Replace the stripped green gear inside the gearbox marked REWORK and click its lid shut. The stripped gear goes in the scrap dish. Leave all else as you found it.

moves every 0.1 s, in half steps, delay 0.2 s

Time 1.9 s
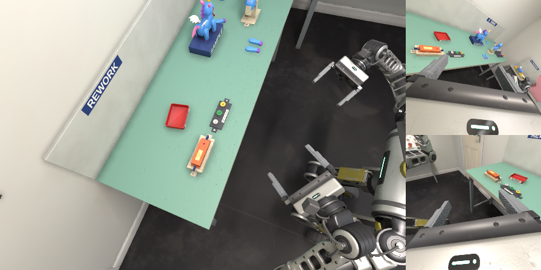C566 R591689370425528440435478572110e685723408 L540653297460530586577460550110e542699221

hold
R500496500 L500496500
R500486500e500486500 L500486500e500486500
R500472500e500472500 L500472500e500472500
R500458500e498460501 L500458500e498460501
R500450500e498450504 L500450500e498450504
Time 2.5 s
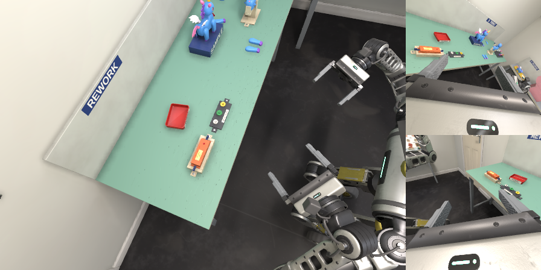C566 R591687370425528440434478572110e685722408 L540650297460530586577460550110e542698221

R500452500e500450503 L500452500e500452503
R500458500e500458500 L500458500e500458500
R500460500e500462500 L500462500e502460499
R500462500e500462500 L500462500e500462500
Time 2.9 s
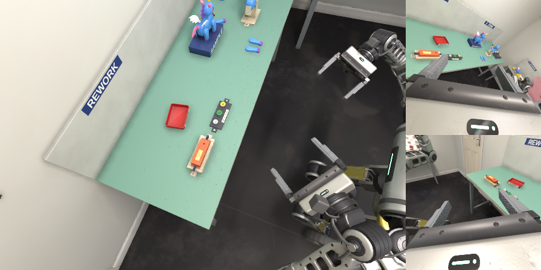C566 R591677370425528440434478572110e685711409 L540640297460530586577460550110e542687221

R500462500e500462500 L500462500e500462500
R500462500e500462500 L500462500e500462500
R500464500e500464500 L500464500e502464499
R500466500e500466497 L500466500e502466499
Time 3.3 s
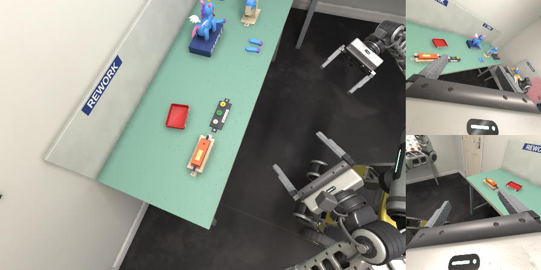C566 R591668370425528440435478572110e685703409 L540631297460530586577460550110e542679221

R500462500e500462497 L500462500e500462500
R500462500e500462497 L500462500e502462499
R500472500e501472494 L500472500e502472496
R500488500 L500486500e502484496
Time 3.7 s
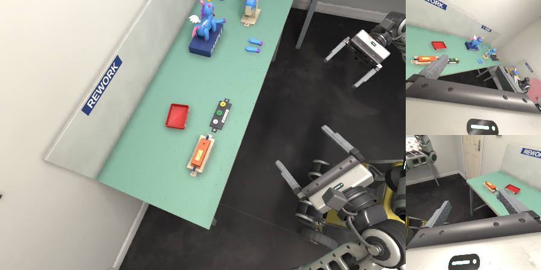C566 R591659370425528440435478572110e685694409 L540623297460530586577460550110e542670221

hold
hold
hold
L500500500
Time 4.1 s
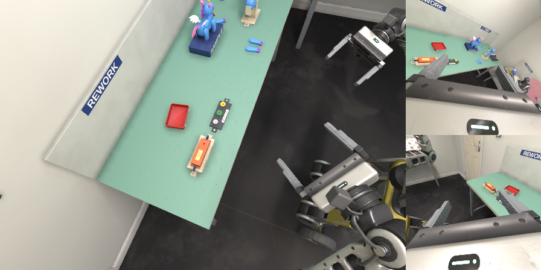C566 R591657370425528440435478572110e685691408 L540620297459530586577460550110e542667220

hold
B504500501
B514500503
B528500507
B540500510
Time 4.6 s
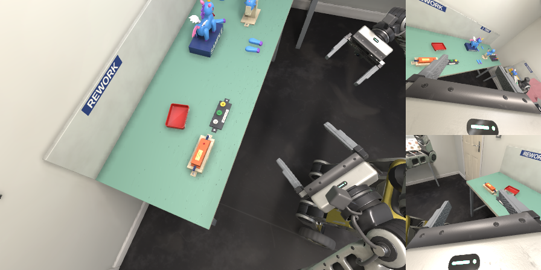C566 R590657370425528440434478572110e684691408 L539620297459530586577460550110e542667221

B550501512
B556501513
B560501514
B562501514
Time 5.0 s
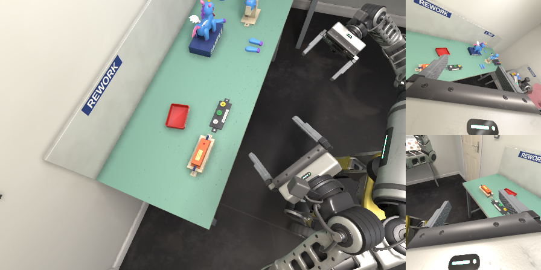C566 R571657376427528438432478570110e667691416 L522620302457530585575460553110e529667225

B560501514
B555500513
B548500512
B538500509
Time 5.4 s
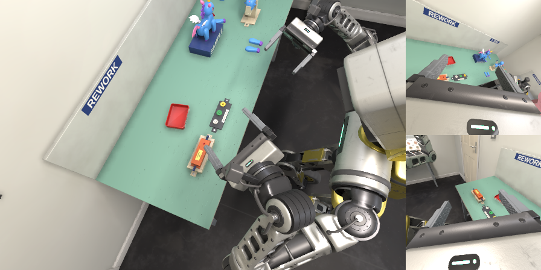C566 R542657384430528435429478567110e636691428 L497620308453530583573460556110e507667231

B526500506
B514500504
hold
hold
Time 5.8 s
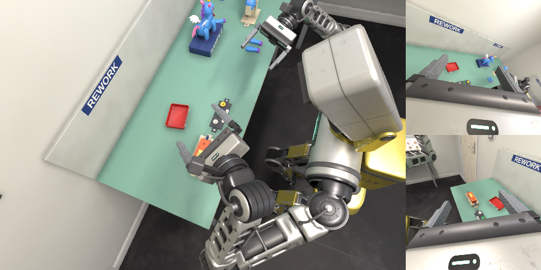C566 R526657388431528433427478565110e616691435 L482620310451530582571460558110e493667234

hold
hold
hold
hold
